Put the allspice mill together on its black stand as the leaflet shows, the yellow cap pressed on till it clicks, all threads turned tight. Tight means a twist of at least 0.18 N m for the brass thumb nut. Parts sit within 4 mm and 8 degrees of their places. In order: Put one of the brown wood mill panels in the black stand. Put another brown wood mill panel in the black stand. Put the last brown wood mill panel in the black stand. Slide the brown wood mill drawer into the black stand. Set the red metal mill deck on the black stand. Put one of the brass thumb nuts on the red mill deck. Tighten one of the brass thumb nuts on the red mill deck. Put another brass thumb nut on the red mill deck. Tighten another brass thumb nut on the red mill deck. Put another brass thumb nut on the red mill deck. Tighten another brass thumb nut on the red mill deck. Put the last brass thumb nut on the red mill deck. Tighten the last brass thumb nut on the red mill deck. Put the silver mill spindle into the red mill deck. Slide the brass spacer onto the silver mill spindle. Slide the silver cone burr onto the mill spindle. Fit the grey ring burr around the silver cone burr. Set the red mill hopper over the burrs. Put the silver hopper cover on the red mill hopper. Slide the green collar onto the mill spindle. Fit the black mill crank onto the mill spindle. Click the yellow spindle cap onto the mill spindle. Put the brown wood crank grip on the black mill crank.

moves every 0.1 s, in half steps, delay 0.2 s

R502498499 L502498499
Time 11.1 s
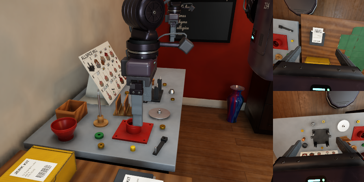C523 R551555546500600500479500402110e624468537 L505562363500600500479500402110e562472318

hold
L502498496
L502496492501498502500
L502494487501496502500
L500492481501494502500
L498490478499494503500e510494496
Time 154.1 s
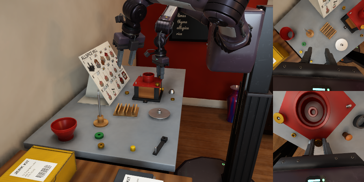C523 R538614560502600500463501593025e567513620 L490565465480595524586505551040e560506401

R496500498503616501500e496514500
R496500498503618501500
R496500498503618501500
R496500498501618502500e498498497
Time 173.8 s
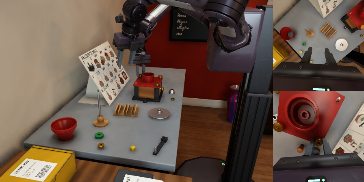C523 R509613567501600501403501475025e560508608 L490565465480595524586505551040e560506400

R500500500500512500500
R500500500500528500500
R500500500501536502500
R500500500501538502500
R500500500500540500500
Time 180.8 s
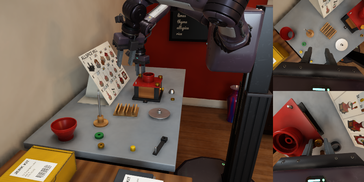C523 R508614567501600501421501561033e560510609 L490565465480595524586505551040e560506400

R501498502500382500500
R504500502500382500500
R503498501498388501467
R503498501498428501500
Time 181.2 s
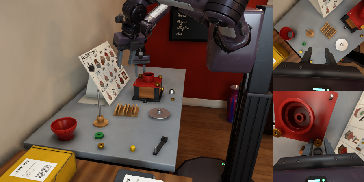C523 R508614567500600501406501466033e560508608 L490565465480595524586505551040e560506400

R503498501500474500500
hold
hold
hold
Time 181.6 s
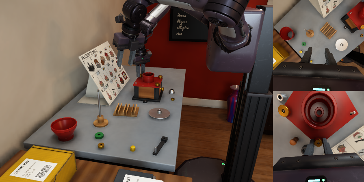C523 R509614567500600501421501438025e560505607 L490565465480595524586505551040e560506400

R499498498498506501500
R499498498500544500500
R499498498500590500500
R500498500501614502500
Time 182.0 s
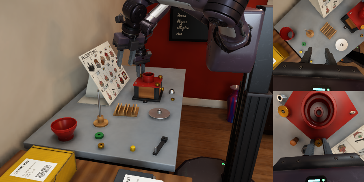C523 R509614567501600501414501449025e560506607 L490565465480595524586505551040e560506400

R500500500501618502500
R500500500501620502500
R499500498501620502500
R499500498501620502500e496526509
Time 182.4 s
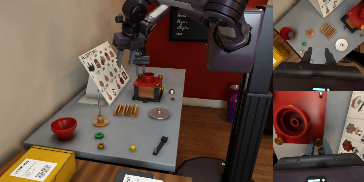C523 R509614567501600501402501521025e560511610 L490565465480595524586505551040e560506400

R499500498499618503500
R499500498499618503500
R499500498501620502500e497524507
R501500497501620502500e496506498
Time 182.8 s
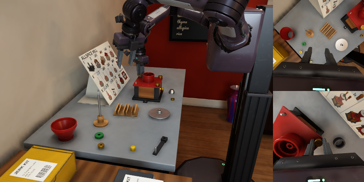C523 R508614567502600500465500594025e559519613 L490565465480595524586505551040e560506400

R501500497501620502500e499502498
R501500497501620502500e498500497
R501500497501620502500
R501500497500618500500e498498497
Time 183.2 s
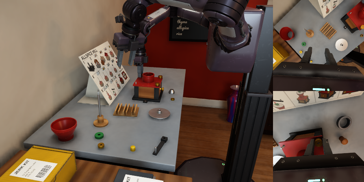C523 R508614567501600500551500586025e560519614 L490565465480595524586505551040e560506400

R501500497500618500500
R501500497500620500500e498500497
R501500497500620500500
R499500498500618500500e495506496
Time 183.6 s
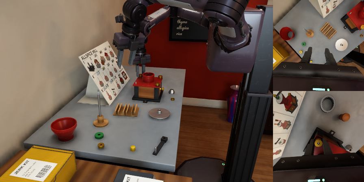C523 R508614567501600500596500526025e560520615 L490565465480595524586505551040e560506400

R498500497500620500500e496496493
R498500497500620500500e496498493
R498500497501618502500e494504494
R498500497501618502500e496506498
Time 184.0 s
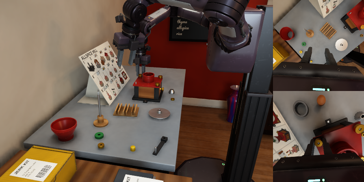C523 R509614567500600500581500442025e560519615 L490565465480595524586505551040e560506400

R499500498501620502500e497498495
R499500498500620500500
R499500498501614502500e497516502
R499500498499574503500
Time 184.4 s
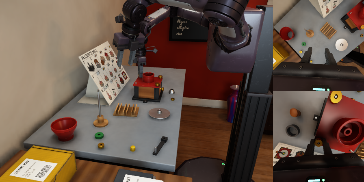C523 R509614567500600501506501400024e560519614 L490565465480595524586505551040e560506400

R501500497498528501500
hold
hold
R503498501500500500500
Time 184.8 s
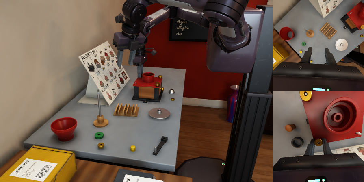C523 R508614568500600501464501407023e560522615 L490565465480595524586505551040e560506400

hold
hold
hold
R502498499500500500510
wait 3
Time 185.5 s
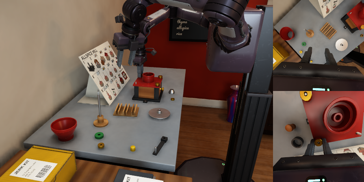C523 R508614568500600501464501407023e560521615 L490565465480595524586505551040e561506400

hold
R502500503
hold
R503500501498470501500
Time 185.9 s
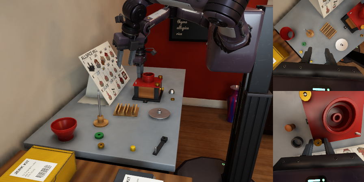C523 R508614567500600501464501407033e559521614 L490565465480595524586505551040e561506400

R503500498497424499500
R503498498499418498500e496486490
R503498501500440500500
R503498501500458500500
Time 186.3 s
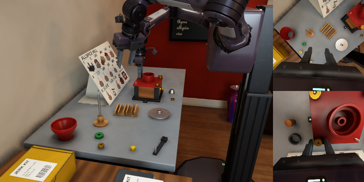C523 R508614567501600500499500400033e559520614 L490565465480595524586505551040e561506400

R503500501500462500500
R501498502500462500500e498490492
R504498502500462500500
R503498501498442501500
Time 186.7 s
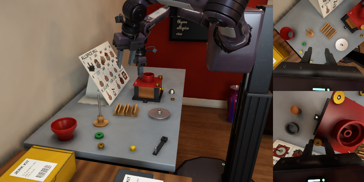C523 R508614567501600501532501405033e559518613 L490565465480595524586505551040e560506400

R503500501499410498500e497482488
R503498501499392498500
R503498501499388498500e497474480
R503498501500388500500
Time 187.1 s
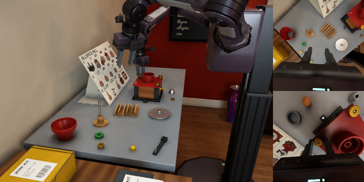C523 R508614567501600501577500436033e560514611 L490565465480595524586505551040e560506400

R503498501500388500500
R503500501499388498500e498492492
R504500502499386498500e497504499
R502500503499386498500
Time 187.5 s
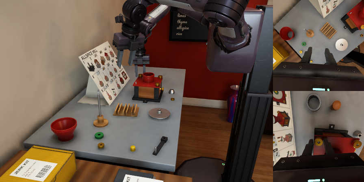C523 R508614567501600501600499504033e560510609 L490565465480595524586505551040e561506400

R502498503499388498500e498500497
R503498501497388499500e499500498
R503500501498388501500e498506501
R503498501500386500500e497506499
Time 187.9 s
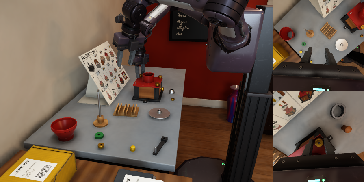C523 R508614567501600502562498579033e559509608 L490565465480595524586505551040e560506400

R503498501499386498500e496504498
R503498501499388498500e498500497
R503500501499388498500e498500497
R503500501499386498500e497504499
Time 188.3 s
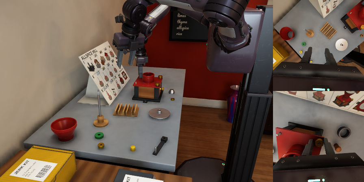C523 R508614567501600502481498598033e560510608 L490565465480595524586505551040e561506400

R503498501498388501467
R503498501498422501500
R501498502500466500500
hold
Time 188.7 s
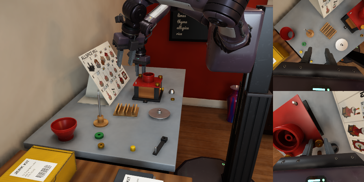C523 R508614567500600501410499544033e560508608 L490565465480595524586505551040e561506400

R503500501500502500500
R503500501500534500500
R503500501500578500500
R503500501500602500500
